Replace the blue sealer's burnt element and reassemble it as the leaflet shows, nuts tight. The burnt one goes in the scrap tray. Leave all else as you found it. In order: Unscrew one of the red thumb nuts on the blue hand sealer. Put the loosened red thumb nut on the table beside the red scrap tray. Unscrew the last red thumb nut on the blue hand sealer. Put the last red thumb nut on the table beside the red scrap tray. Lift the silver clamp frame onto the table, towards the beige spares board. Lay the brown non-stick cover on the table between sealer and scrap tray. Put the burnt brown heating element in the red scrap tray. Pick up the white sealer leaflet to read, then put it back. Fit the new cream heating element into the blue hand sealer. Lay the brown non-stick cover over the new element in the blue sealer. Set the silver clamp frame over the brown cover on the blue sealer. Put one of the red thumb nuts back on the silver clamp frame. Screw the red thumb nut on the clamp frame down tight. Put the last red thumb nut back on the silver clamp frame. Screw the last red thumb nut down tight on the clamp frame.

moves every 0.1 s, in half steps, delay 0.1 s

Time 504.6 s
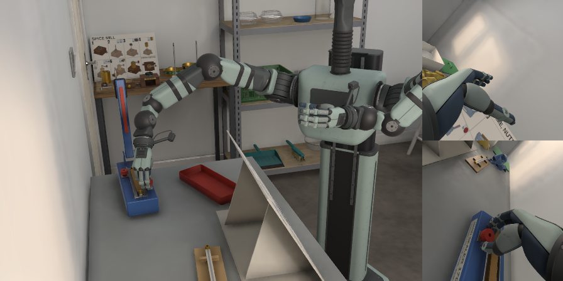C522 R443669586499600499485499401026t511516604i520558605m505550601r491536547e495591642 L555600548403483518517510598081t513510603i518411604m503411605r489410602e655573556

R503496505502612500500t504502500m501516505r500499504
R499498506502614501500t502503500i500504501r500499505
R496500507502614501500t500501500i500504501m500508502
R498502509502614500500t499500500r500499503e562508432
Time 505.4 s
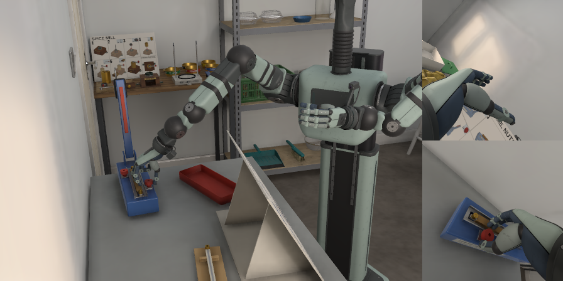C522 R443667587499600500402499517035t513517604i520562605m505568606r492534555e519581620 L555600548403483518517510598081t513510603i518411604m503411605r489410602e655573556

R505498503500574500500m500496500
R504498501500530500500m500495499
hold
hold
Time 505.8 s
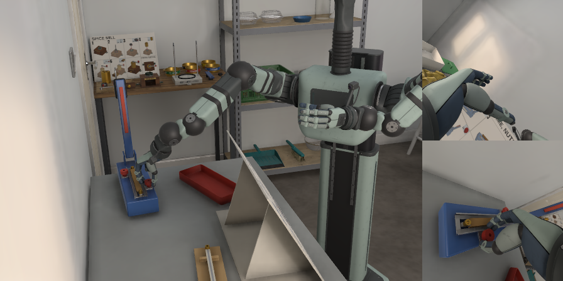C522 R444668587499600500418499557032t512517604i520561605m505563606r492534555e519592614 L555600548403483518517509598081t513510603i518411604m503411605r489410602e655573556

hold
hold
R500500500
R500500500
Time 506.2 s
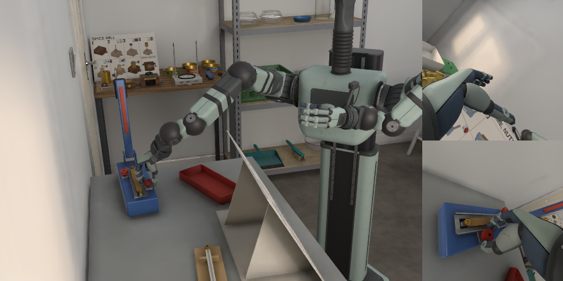C522 R444668587499600500418499557032t512517604i520561605m505562606r492534555e519592614 L555600548403483518517510598081t513510603i518411604m503411605r489410602e655573556

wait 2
Ri500498500m500498500
Rt500504500i500495500m500494500
R503496503498498500500i500495500
R503496503500494500500t500504500i500495500m500494499
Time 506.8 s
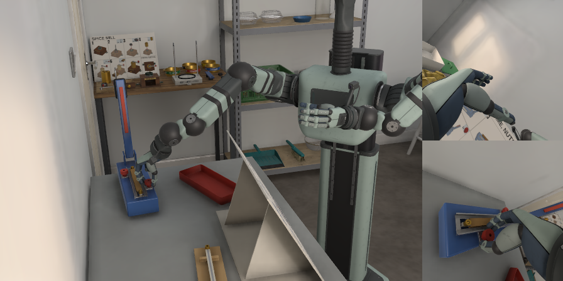C522 R444668587499600500418499557029t512518604i520559605m505560606r492534555e519592613 L555600548403483518517510598081t513510603i518411604m503411605r489410602e655573556

R503496503500480500500t500502500i500499500m500499499
R503500503500464500500t501508498i499497499m500497498r500500499
R500500502500434500500t501516495i499493497m500493497r500500497
R500500502500406500500t502521493i499491497m500491497
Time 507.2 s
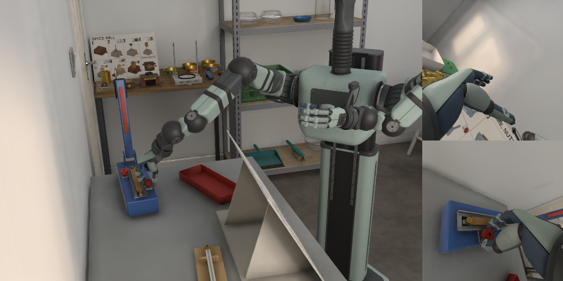C522 R444667587499600500410499544022t513521604i520555605m505555605r492534555e520588615 L555600548403483518517510598081t513510603i518411604m503411605r489410602e655573556

R500500502500392498500m500492497r500500498
R500502500500390498500t501520494i499491498m500491497r500500498
R500504498498390500500i498490497r500500498e453486552
R499504496498388500500t500520493r500500498
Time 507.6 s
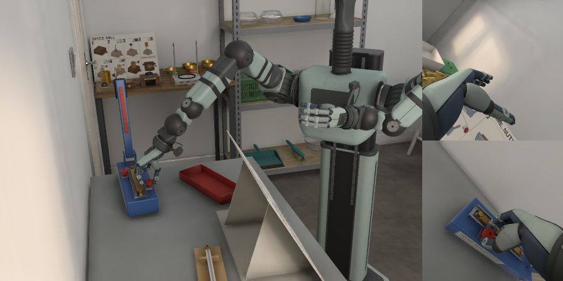C522 R444667587499600501404499473018t514523604i520553605m505554604r492534552e516577625 L555600548403483518517510598081t513510603i518411604m503411605r489410602e655573556

R499506496500388498500r500500498
R497506495500388498500
R496508493500388500500i499493498r500501498
R498508492500390500500
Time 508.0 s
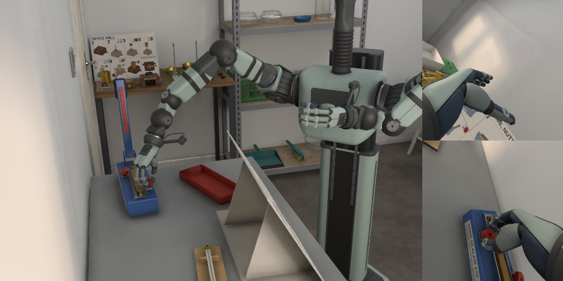C522 R443668587499600500452500412018t513521604i519551604m505552604r492534549e503581637 L555600549403483519517510598081t513510603i518411604m503411605r489410602e655573556

R499508494500410500500t499524493i500495499m500496499e432600543
R499508496498434500500e448590539
R499508494498446500500m500498500r500501499e463594527
R498508492500450502500t498523493i499496499m500499500e472602513
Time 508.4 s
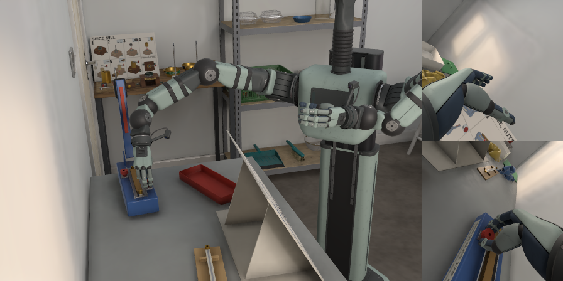C522 R443668586499600500514500401018t515519605i520550604m505549603r492535548e490598646 L555600549403483519517510598081t513510603i518411604m503411605r489410602e655573556

R497504495500462502500t497521494i499497499m500500501r500501499
R497502497500482500500t497520494i499498499m500503502
R503500497500494500500t499517495m500505503
R503500497t498514496m500506503
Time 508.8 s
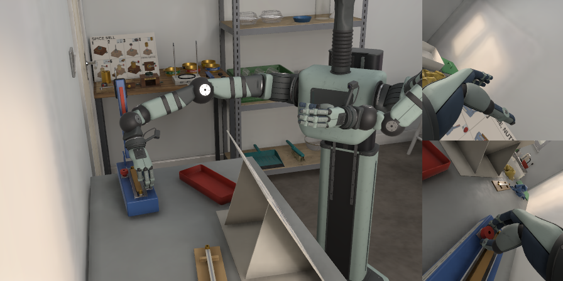C522 R443669586499600500540500408015t513521604i520551605m505547602r492536547e487613648 L555600549403483518517510598081t513510603i518411604m503411605r489410602e655573556

Rt499516495i499496498m500505503
R502498500t499517495i499495498
hold
hold
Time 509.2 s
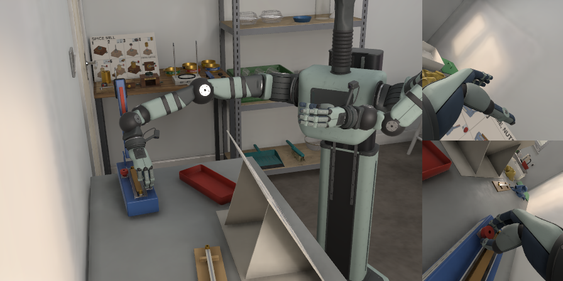C522 R442669587499600500540500408016t513522604i520553605m505548602r492536547e487613648 L555600549403483518517510598081t513510603i518411604m503411605r489410602e655573556

Rt498516495
R503500497500502500500t499510498i500496499m500502502
R505502495500504500500t500502500i500499500m500500501
R504502493502510500500t500499500i500501500m500501500
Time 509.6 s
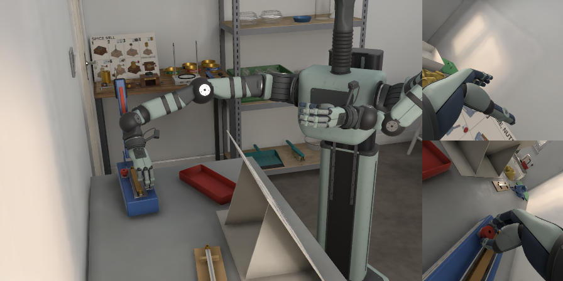C522 R442669586499600499540500408016t513522604i520553605m505548602r492536547e487613648 L555600549403483518517510598081t513510603i518411604m503411605r489410602e655573556

R506504492502522500500
R507504494502536500500t500501499i500502500m500503501
R506502501500554498500t500502499i500502500m500504502
R505498503500566498500t501501499i500505500m500509502
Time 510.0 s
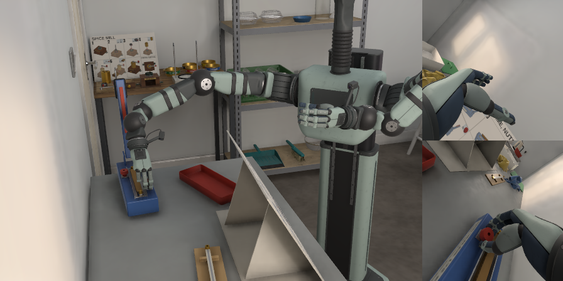C522 R443669585499600500521500402022t511516604i520554605m505546600r492536547e488605647 L555600548403483518517510598081t513510603i518411604m503411605r489410602e655573556

R503498505502576500500i500505500m500515504r500499503
R503498503502590500500t504502500i500505500m501517505r500498505e563418456
R503496505502604500500t504503500m501516505r500498506
R501498506502610501500t504504500i500503501m501515505r500499505
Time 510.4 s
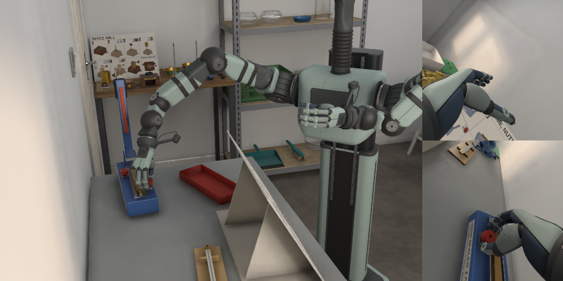C522 R443669585500600499464499407031t512514604i520558604m505558603r492534550e498586640 L555600549403483518517510598081t513510603i518411604m503411605r489410602e655573556

R496500507502612501500t502504500i500504501r500500504
R494502508502612500500t500501501m500508503
R498502509502612500500t499500500
R500502508502614500500t498500500m499501502
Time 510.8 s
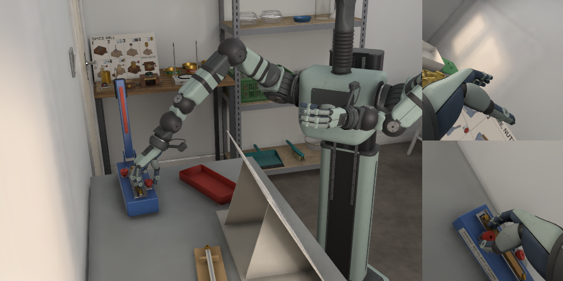C522 R443667586499600499408499460035t514517605i520562605m506568606r492534555e512577630 L555600548403483518517510598081t513510603i518411604m503411605r489410602e655573556

R500502508502614501500m499498501
R502500508500614502500i500499500m499496500
R503500505500602502500m499496500
R503500503500564500500m500496499
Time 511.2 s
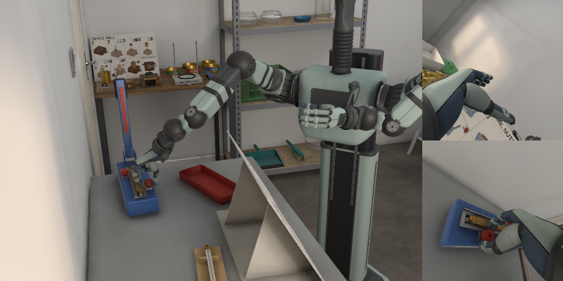C522 R443667587499600500408499538034t512517604i520561605m505566607r492534555e519585618 L555600548403483518517510598081t513510603i518411604m503411605r489410602e655573556

R502498501500526500500m500496499
R503498505m500497499
R503498503m500498499
hold
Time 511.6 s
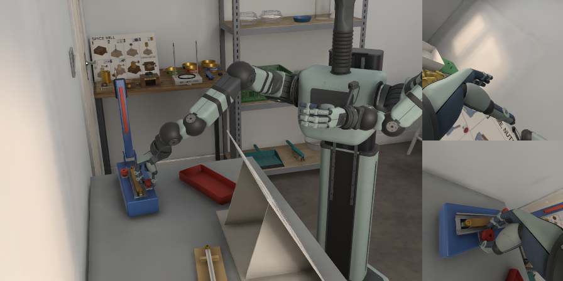C522 R444668587499600500417499556032t512517604i520561605m505562606r492534555e518592614 L555600548403483518517510598081t513510603i518411604m503411605r489410602e655573556

Rm500499500
R500500502500498500500t500503500i500496500m500496500
R503498503t500505500i500495500m500495500
R503496503498498500500i500495500m500495500
